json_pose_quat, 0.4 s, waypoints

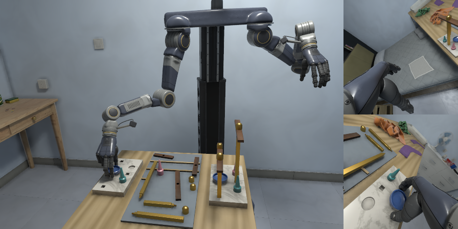R 472 -530 42, 1 0 -100, 99 -10 1, 70, tips 15 4 124, 24 89 126, 6 88 125, -10 41 59, -22 41 54. L 373 328 347, 0 0 -100, -100 0 0, 96, tips 15 12 123, 21 -106 124, 4 -106 125, -13 -107 122, -28 -104 102. Base. Camera 1386 -288 605, -94 2 -34, 4 100 -5
{"right": {"position": [0.472, -0.530, 0.042], "rotation": [0.004, 0.742, 0.670, 0.007], "gripper": 0.070, "thumb": [0.015, 0.004, 0.124], "index": [0.024, 0.089, 0.126], "middle": [0.006, 0.088, 0.125], "ring": [-0.010, 0.041, 0.059], "little": [-0.022, 0.041, 0.054]}, "left": {"position": [0.373, 0.328, 0.347], "rotation": [0.000, -0.707, 0.707, 0.002], "gripper": 0.096, "thumb": [0.015, 0.012, 0.123], "index": [0.021, -0.106, 0.124], "middle": [0.004, -0.106, 0.125], "ring": [-0.013, -0.107, 0.122], "little": [-0.028, -0.104, 0.102]}, "base": [0.000, 0.000, 0.000]}

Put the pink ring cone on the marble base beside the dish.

{"right": {"position": [0.472, -0.530, 0.063], "gripper": 0.073, "thumb": [0.015, 0.002, 0.124], "index": [0.024, 0.090, 0.126], "middle": [0.006, 0.090, 0.125], "ring": [-0.010, 0.041, 0.063], "little": [-0.021, 0.039, 0.059]}}
